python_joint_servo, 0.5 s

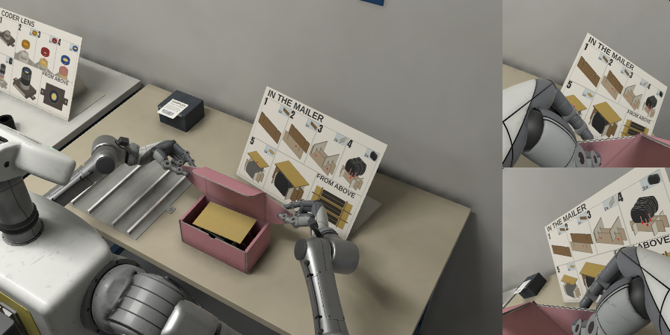R joints 17 56 -25 114 86 -27 48, 616 -208 163, -1 93 -37, 100 1 0, 6, tips 16 35 134, 17 66 135, 7 47 80, -11 43 71. L joints 14 28 -15 118 57 -49 57, 613 104 163, 1 -93 -37, -100 -1 0, 4, tips 16 -36 134, 17 -65 136, 7 -47 80, -11 -43 71. Torso joints 798. Base. Camera -270 -674 1257, 61 39 -68, 53 -85 -1
right.servo_j([0.292, 0.985, -0.436, 1.983, 1.498, -0.480, 0.840])
right.gripper.move(0.006)
right.move_thumb(0.016, 0.035, 0.134)
right.move_index(0.017, 0.066, 0.135)
right.move_middle(0.007, 0.047, 0.080)
right.move_ring(-0.011, 0.043, 0.071)
left.servo_j([0.242, 0.488, -0.266, 2.056, 0.999, -0.857, 0.988])
left.gripper.move(0.004)
left.move_thumb(0.016, -0.036, 0.134)
left.move_index(0.017, -0.065, 0.136)
left.move_middle(0.007, -0.047, 0.080)
left.move_ring(-0.011, -0.043, 0.071)
torso.move(0.798)
base.move(0.000, 0.000, 0.000)

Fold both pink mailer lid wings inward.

right.gripper.move(0.000)
right.move_thumb(0.017, 0.041, 0.134)
right.move_index(0.018, 0.058, 0.135)
right.move_ring(-0.011, 0.044, 0.071)
left.gripper.move(0.000)
left.move_thumb(0.018, -0.043, 0.134)
left.move_index(0.018, -0.055, 0.136)
